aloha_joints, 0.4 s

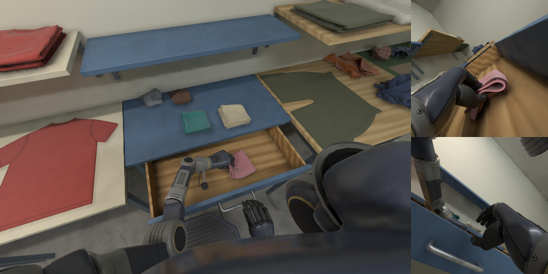R joints -5 -57 -2 72 5 91 -4, 145 -199 799, 93 0 -37, 37 0 93, 35, tips 15 22 125, 21 72 125, 4 72 125, -12 72 121, -28 75 109. L joints -63 30 55 39 60 -60 -115, 359 -247 707, -1 -60 -80, 0 80 -60, 2, tips 20 -34 125, 21 -53 126, 4 -49 126, -13 -47 121, -27 -49 109. Torso joints 582. Base. Head -18 56. Camera 98 -23 1431, 53 -17 -83, -31 -95 0
[-1.095, 0.520, 0.960, 0.689, 1.040, -1.051, -2.000, 0.02, 0.020, -0.034, 0.125, 0.021, -0.053, 0.126, 0.004, -0.049, 0.126, -0.013, -0.047, 0.121, -0.027, -0.049, 0.109, -0.080, -1.001, -0.042, 1.256, 0.094, 1.583, -0.061, 0.37, 0.015, 0.022, 0.125, 0.021, 0.072, 0.125, 0.004, 0.072, 0.125, -0.012, 0.072, 0.121, -0.028, 0.075, 0.109, 0.582, 0.000, 0.000, 0.000, -0.315, 0.976]

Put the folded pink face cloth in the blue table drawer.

[-1.089, 0.504, 0.958, 0.698, 1.037, -1.057, -2.001, 0.00, 0.021, -0.076, 0.103, 0.019, -0.027, 0.113, 0.005, -0.036, 0.119, -0.012, -0.047, 0.122, -0.027, -0.049, 0.109, -0.080, -1.001, -0.042, 1.256, 0.094, 1.583, -0.061, 0.37, 0.015, 0.022, 0.125, 0.021, 0.072, 0.125, 0.004, 0.072, 0.125, -0.012, 0.072, 0.121, -0.028, 0.075, 0.109, 0.582, 0.000, 0.000, 0.000, -0.312, 0.975]
